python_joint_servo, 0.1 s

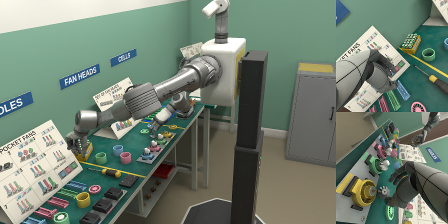R joints 54 44 -112 118 -31 -48 61, 447 -23 53, 55 2 -84, 17 97 14, 45, tips 14 20 134, 26 82 136, 7 82 135, -11 44 71. L joints 30 91 -58 111 62 -27 30, 571 502 169, 0 0 -100, -97 26 0, 22, tips 15 -32 134, 26 -69 135, 7 -70 135, -11 -44 71. Torso joints 822. Base. Camera -268 1404 863, 37 -84 -40, -92 -39 -4
right.servo_j([0.946, 0.768, -1.959, 2.063, -0.535, -0.841, 1.057])
right.gripper.move(0.045)
right.move_thumb(0.014, 0.020, 0.134)
right.move_index(0.026, 0.082, 0.136)
right.move_middle(0.007, 0.082, 0.135)
right.move_ring(-0.011, 0.044, 0.071)
left.servo_j([0.525, 1.585, -1.011, 1.930, 1.075, -0.470, 0.531])
left.gripper.move(0.022)
left.move_thumb(0.015, -0.032, 0.134)
left.move_index(0.026, -0.069, 0.135)
left.move_middle(0.007, -0.070, 0.135)
left.move_ring(-0.011, -0.044, 0.071)
torso.move(0.822)
base.move(0.000, 0.000, 0.000)

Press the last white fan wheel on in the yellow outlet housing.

right.servo_j([0.916, 0.754, -1.941, 1.998, -0.559, -0.798, 1.074])
right.move_thumb(0.013, 0.020, 0.134)
right.move_index(0.026, 0.081, 0.136)
right.move_middle(0.007, 0.081, 0.135)
right.move_ring(-0.011, 0.044, 0.072)
left.move_index(0.026, -0.070, 0.135)
left.move_middle(0.007, -0.069, 0.135)
